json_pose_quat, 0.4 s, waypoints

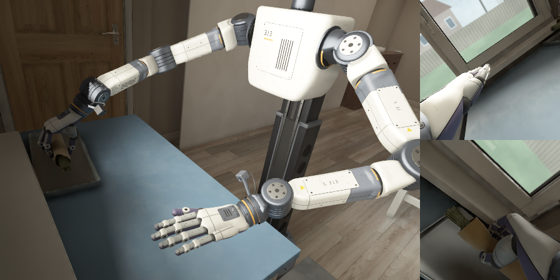R 762 -262 76, 13 0 -99, 99 2 13, 35, tips 16 20 125, 21 70 126, 4 69 126, -12 67 122, -28 65 110. L 616 251 64, 47 -22 -86, -84 18 -51, 30, tips 55 -104 74, 26 -144 97, 4 -153 102, -18 -145 98, -40 -123 85. Base. Camera 895 590 556, -59 -67 -45, -78 61 11
{"right": {"position": [0.762, -0.262, 0.076], "rotation": [0.046, 0.700, 0.711, 0.048], "gripper": 0.035, "thumb": [0.016, 0.020, 0.125], "index": [0.021, 0.070, 0.126], "middle": [0.004, 0.069, 0.126], "ring": [-0.012, 0.067, 0.122], "little": [-0.028, 0.065, 0.110]}, "left": {"position": [0.616, 0.251, 0.064], "rotation": [0.123, -0.596, 0.757, -0.239], "gripper": 0.030, "thumb": [0.055, -0.104, 0.074], "index": [0.026, -0.144, 0.097], "middle": [0.004, -0.153, 0.102], "ring": [-0.018, -0.145, 0.098], "little": [-0.040, -0.123, 0.085]}, "base": [0.000, 0.000, 0.000]}

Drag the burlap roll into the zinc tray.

{"right": {"position": [0.770, -0.303, 0.067], "rotation": [0.048, 0.700, 0.711, 0.048], "gripper": 0.020, "thumb": [0.016, 0.040, 0.120], "index": [0.021, 0.059, 0.123], "middle": [0.004, 0.063, 0.124], "ring": [-0.012, 0.063, 0.121]}, "left": {"middle": [0.004, -0.154, 0.102]}}
